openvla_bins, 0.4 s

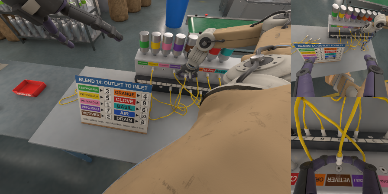R 249 -124 755, 6 27 96, -98 -14 10, 9, tips 0 -13 129, 0 12 129. L -134 -138 292, 33 12 94, 94 3 -33, 126, tips 0 75 146, 0 -74 147. Base. Head -45 52. Camera 700, 0 -61 -79

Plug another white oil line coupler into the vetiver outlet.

129 125 131 128 128 129 0 128 126 131 128 131 131 128 128 127 128 128 128 255 128 128 128 128 128 128 128 128 128 128 128
